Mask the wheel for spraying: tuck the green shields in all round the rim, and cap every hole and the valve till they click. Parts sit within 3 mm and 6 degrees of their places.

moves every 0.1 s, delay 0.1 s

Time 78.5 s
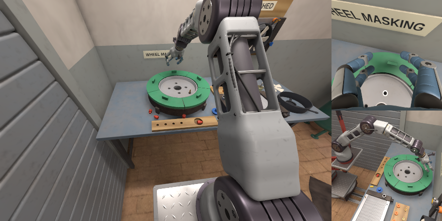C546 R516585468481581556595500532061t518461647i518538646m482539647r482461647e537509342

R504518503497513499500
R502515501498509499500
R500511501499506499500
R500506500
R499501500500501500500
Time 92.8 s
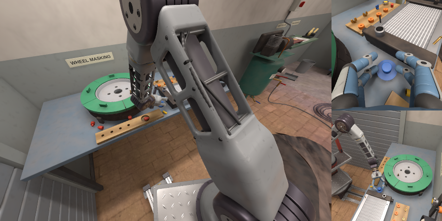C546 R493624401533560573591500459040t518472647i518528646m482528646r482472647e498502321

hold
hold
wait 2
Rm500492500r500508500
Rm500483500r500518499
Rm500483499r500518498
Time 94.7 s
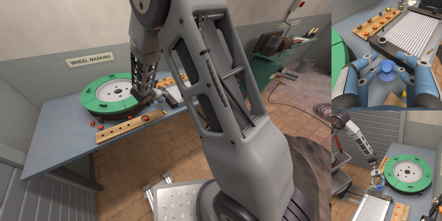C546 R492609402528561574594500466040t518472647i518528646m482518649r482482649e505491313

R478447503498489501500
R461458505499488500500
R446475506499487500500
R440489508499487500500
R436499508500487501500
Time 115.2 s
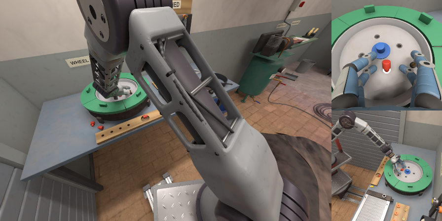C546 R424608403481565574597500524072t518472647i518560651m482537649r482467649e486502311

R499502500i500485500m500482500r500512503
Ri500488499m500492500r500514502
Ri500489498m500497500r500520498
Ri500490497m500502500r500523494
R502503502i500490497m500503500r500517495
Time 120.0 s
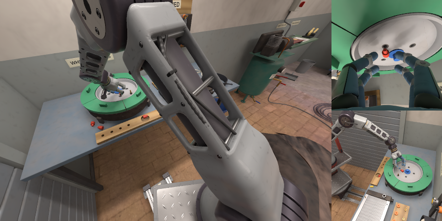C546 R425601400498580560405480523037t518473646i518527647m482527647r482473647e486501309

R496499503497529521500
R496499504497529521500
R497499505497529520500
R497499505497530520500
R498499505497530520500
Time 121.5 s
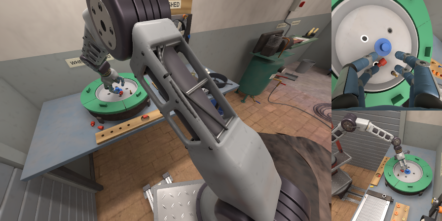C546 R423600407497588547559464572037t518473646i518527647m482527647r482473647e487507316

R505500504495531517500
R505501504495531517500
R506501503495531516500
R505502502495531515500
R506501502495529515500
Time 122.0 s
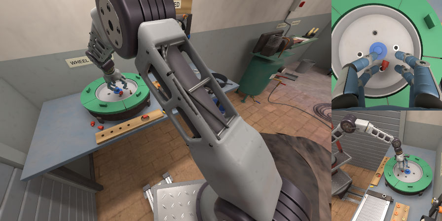C546 R426600409494591542596493529037t518473646i518527647m482527647r482473647e489507318

R505502501496525513500
R504501501498520510500
R502501500499514507500
R502500500500509505500
R501501500500505503500
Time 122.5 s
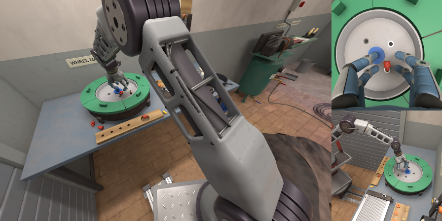C546 R428601409491591539598515487037t518473646i518527647m482527647r482473647e491506319

hold
hold
hold
hold
R501506502t500501500i500498500m500498500r500502500
R501513504t500504499i500493498m500492498r500507498
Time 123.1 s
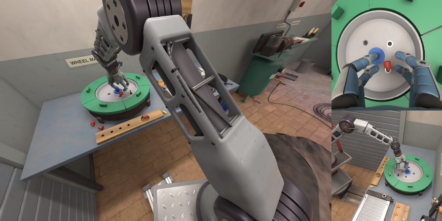C546 R428602409490591540597518483037t518473646i518526647m482526647r482473647e491506320

R501516505t500501500i500499500m500499500r500501500
R500513505500499500500t500502499i500496499m500497499r500503499
R500511504t500500501i500502501m500503501r500498501
R499509503
R499505501
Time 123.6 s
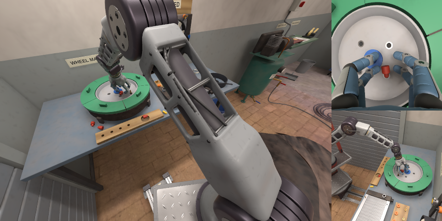C546 R428608411490591540597517484031t518476646i518523646m482523646r482476646e490509322

Rm500501500
Ri500501500
hold
Rm500502500r500502501
Rm500497501
Rm500498501
Rr500503500
Rr500504500
hold
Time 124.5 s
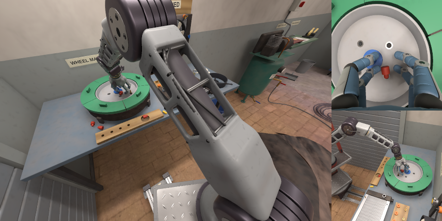C546 R428609412490591540597517484033t518475647i518525647m482524647r482477647e490510322

Rr500504500
Rr500504500
Rr500504499
Rr500504499
Rr500505499
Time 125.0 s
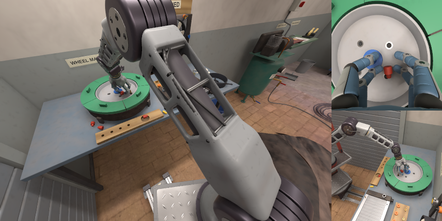C546 R428609412490591540597517484033t518475647i518525647m482524647r482483647e490510322

hold
Rr500504500
Rr500504499
Rr500504499
R500500500r500505498
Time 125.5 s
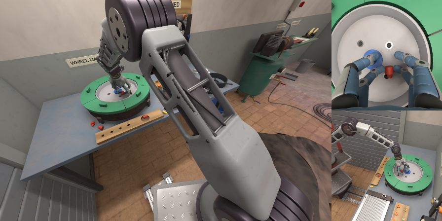C546 R428609412490591540597517484033t518475647i518525647m482524647r482488647e490510322

Rr500505498
hold
hold
Rm500497499r500504499
hold
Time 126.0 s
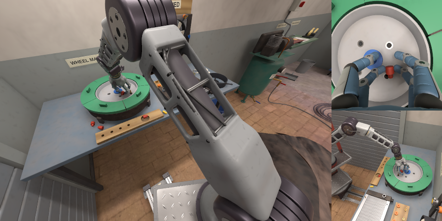C546 R428609412490591540597517484033t518475647i518525647m482524648r482490646e490510322

hold
Rr500505498
hold
hold
hold
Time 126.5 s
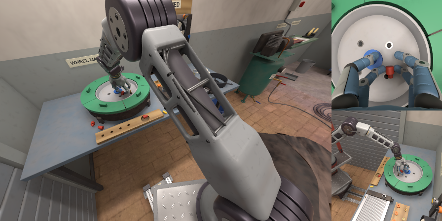C546 R428609412490591540597517484033t518475647i518525647m482524647r482490646e490510322

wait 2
R500492499
R501484497
R501476495501499500500
R501473496502496499500
R502467498504489498500
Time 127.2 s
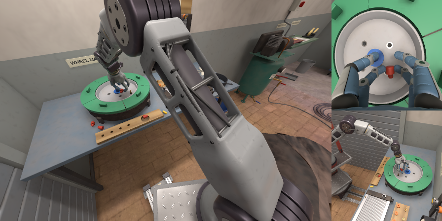C546 R429601410490591540597517485033t518475647i518525647m482524647r482490646e491507320

R502462501506483498500
R503456502509478498500
R502455502510477498500
R502460502509480499500
R502471502506484500500
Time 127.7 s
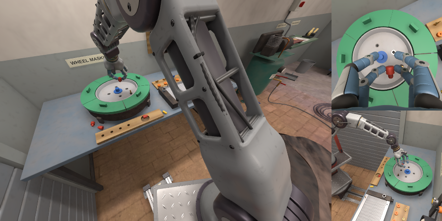C546 R429580411479585548597513521033t518475647i518525647m482524647r482490646e499495314

R502484501504491500500
hold
R499500500
hold
R500498500500499500500
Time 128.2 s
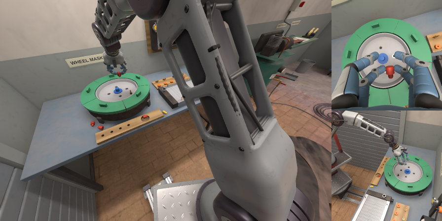C546 R430574411473583549594512532033t518475647i518525647m482524647r482490646e502491311

R501488500502494500500
R502477501505488501500
R504471502507484502500
R506470504507482502500
R508474506507482502500
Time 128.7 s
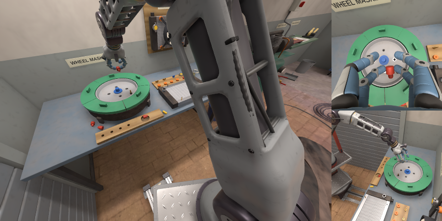C546 R431565412463579549587510549033t518475647i518525647m482524647r482490646e507488309

R510480507506483503500
R513488509506485503500
R515493511505486503500
R514501511505487503500
R512507510505487504500
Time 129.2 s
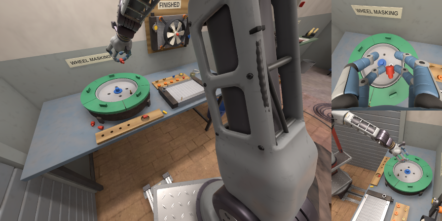C546 R437557416447572545570507571033t518475647i518525647m482524647r482490646e515485309

R510513507505486504500
R508518505505485504500
R505523503505484505500
R504529502505483506500
R503536501505481508500
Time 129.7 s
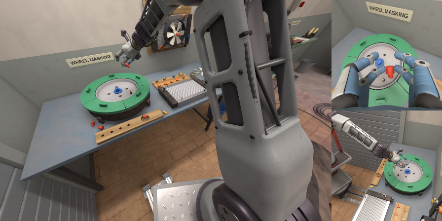C546 R441567419430563533545504589033t518475647i518525647m482524647r482490646e519490319

R502543500506478509500
R502551501506474511500
R503554501505472512500
R503550501503475511500
R502540501502480509500
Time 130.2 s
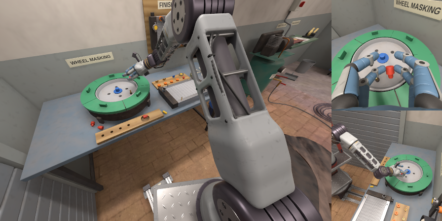C546 R441590418413548505506501600033t518475647i518525647m482524647r482490646e520506336

R501528501501486506500
R501518500500491504500
R500507500
R500503500500498501500
hold
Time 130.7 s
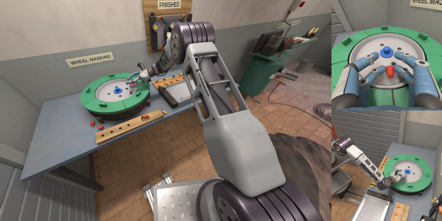C546 R442601418409541489488500599033t518475647i518525647m482524647r482490646e520524348

hold
hold
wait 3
Rm500498501r500504499
Rm500497500
hold
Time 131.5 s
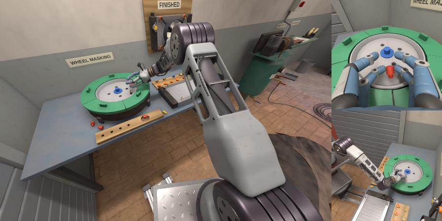C546 R442601418409541488487500599033t518475647i518525647m482525648r482491646e520525348

Rr500505498
Rm500497500
hold
Rr500505498
hold
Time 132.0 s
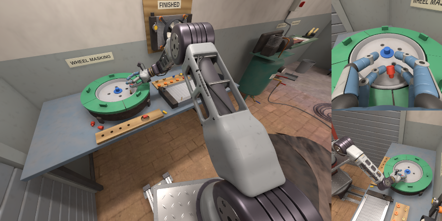C546 R442601418409541488487500599033t518475647i518525647m482526649r482492645e520525348

hold
R505504501
R509508502
R510505502500501497500
R508499501500500495500
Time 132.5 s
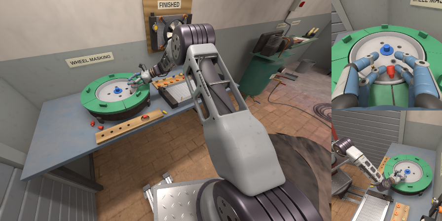C546 R444603418410542489487500599033t518475647i518525647m482526649r482492645e521525349

R507494501501500492500
R508496501501500490500
R508494500502500489500
R508498501502500489500r500501500
R505498501501500493500
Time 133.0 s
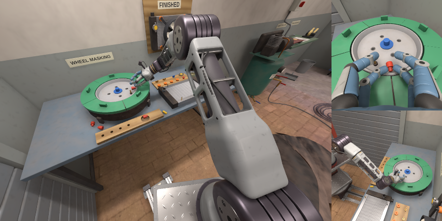C546 R449601419418557490487500599033t518475647i518525647m482523648r482496644e522519346

R502499501500500497500
R500500500
hold
hold
hold
R494498499500501500500
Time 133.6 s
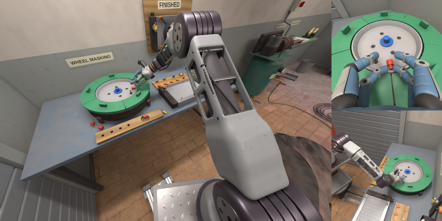C546 R449601419420559490487500599033t518475647i518525647m482523648r482496644e522518346

R487495499500504500500
R481496502500510500500
R481500506500515500500
R484505505500514500500
R491508504500511500500
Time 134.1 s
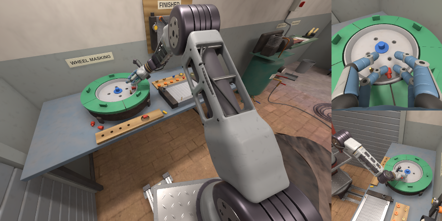C546 R441600421419559504505500600033t518475647i518525647m482523648r482496644e518515342

R496505502500506500500
hold
hold
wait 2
R499500500500499496500i500499500m500501498r500480503
R499500500500497492500t500498500i500502500m500504498r500477503
